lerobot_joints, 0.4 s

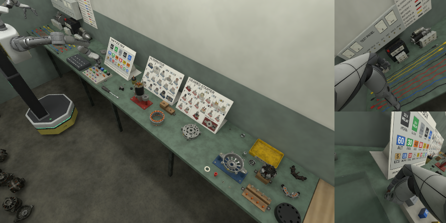R joints 90 81 -117 97 -124 51 -65, 611 -494 23, 14 10 -99, 56 -83 -1, 2, tips 16 38 135, 17 64 136, 7 47 74, -11 43 66. L joints -10 85 43 138 87 -89 42, 432 456 306, 0 0 -100, -100 0 0, 104, tips 9 10 133, 25 -112 135, 6 -113 135, -11 -113 131. Torso joints 703. Base. Camera -227 -2225 1254, 50 43 -76, 66 -75 2
{"right_j1.pos": 90.2, "right_j2.pos": 80.5, "right_j3.pos": -116.7, "right_j4.pos": 96.8, "right_j5.pos": -123.7, "right_j6.pos": 50.5, "right_j7.pos": -65.3, "right_grip.pos": 2, "right_thumb_x.pos": 16.4, "right_thumb_y.pos": 37.5, "right_thumb_z.pos": 134.6, "right_index_x.pos": 16.9, "right_index_y.pos": 63.9, "right_index_z.pos": 135.7, "right_middle_x.pos": 6.8, "right_middle_y.pos": 47.4, "right_middle_z.pos": 74.4, "right_ring_x.pos": -10.5, "right_ring_y.pos": 43.3, "right_ring_z.pos": 65.5, "left_j1.pos": -9.6, "left_j2.pos": 85.3, "left_j3.pos": 43.4, "left_j4.pos": 137.8, "left_j5.pos": 86.8, "left_j6.pos": -89.0, "left_j7.pos": 42.4, "left_grip.pos": 100, "left_thumb_x.pos": 8.8, "left_thumb_y.pos": 9.9, "left_thumb_z.pos": 133.1, "left_index_x.pos": 24.9, "left_index_y.pos": -112.5, "left_index_z.pos": 134.8, "left_middle_x.pos": 6.5, "left_middle_y.pos": -112.6, "left_middle_z.pos": 135.3, "left_ring_x.pos": -11.4, "left_ring_y.pos": -113.3, "left_ring_z.pos": 131.3, "t1.pos": 702.6, "forward.pos": 0.0, "left.pos": 0.0, "turn_left.pos": 0.0}

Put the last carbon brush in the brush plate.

{"right_j1.pos": 93.5, "right_j2.pos": 82.3, "right_j3.pos": -117.5, "right_j4.pos": 97.9, "right_j5.pos": -121.2, "right_j6.pos": 51.7, "right_j7.pos": -68.1, "right_grip.pos": 0, "right_thumb_x.pos": 17.4, "right_thumb_y.pos": 44.5, "right_thumb_z.pos": 132.6, "right_index_x.pos": 17.9, "right_index_y.pos": 56.9, "right_index_z.pos": 133.7, "right_middle_x.pos": 6.8, "right_middle_y.pos": 47.4, "right_middle_z.pos": 72.1, "right_ring_x.pos": -10.5, "right_ring_y.pos": 44.4, "right_ring_z.pos": 64.1, "left_j1.pos": -9.7, "left_j2.pos": 85.1, "left_j3.pos": 43.4, "left_j4.pos": 137.9, "left_j5.pos": 86.7, "left_j6.pos": -89.0, "left_j7.pos": 42.4, "left_grip.pos": 100, "left_thumb_x.pos": 8.8, "left_thumb_y.pos": 9.9, "left_thumb_z.pos": 133.1, "left_index_x.pos": 24.9, "left_index_y.pos": -112.5, "left_index_z.pos": 134.8, "left_middle_x.pos": 6.5, "left_middle_y.pos": -112.5, "left_middle_z.pos": 135.3, "left_ring_x.pos": -11.4, "left_ring_y.pos": -113.3, "left_ring_z.pos": 131.3, "t1.pos": 703.3, "forward.pos": 0.0, "left.pos": 0.1, "turn_left.pos": 0.0}
